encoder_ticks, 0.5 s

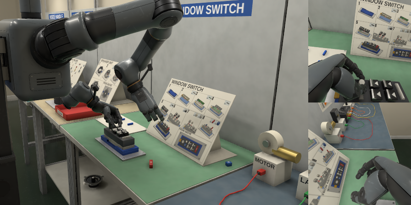R joints 103 57 -113 123 -112 77 29, 458 -153 173, 60 20 -78, -20 -90 -39, 19, tips 17 22 124, 26 71 125, 6 44 74, -13 40 67. L joints 38 72 -97 133 -21 -45 155, 379 52 83, 4 -68 -73, -95 -26 19, 3, tips 17 -32 123, 25 -59 125, 6 -45 64, -14 -43 57. Torso joints 763. Base. Camera -178 -1046 521, 55 79 -26, 82 -57 2
3218,2693,767,3443,779,2926,2383,19,17,22,124,26,71,125,6,44,74,-13,40,67,2482,2863,944,3561,1806,1539,3817,3,17,-32,123,25,-59,125,6,-45,64,-14,-43,57,763,0,0,2048

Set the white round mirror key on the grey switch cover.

3218,2693,767,3442,780,2926,2382,19,17,22,124,26,71,125,6,44,74,-13,40,67,2481,2863,944,3561,1806,1539,3817,6,17,-30,124,25,-61,126,6,-45,64,-14,-43,57,763,0,0,2048
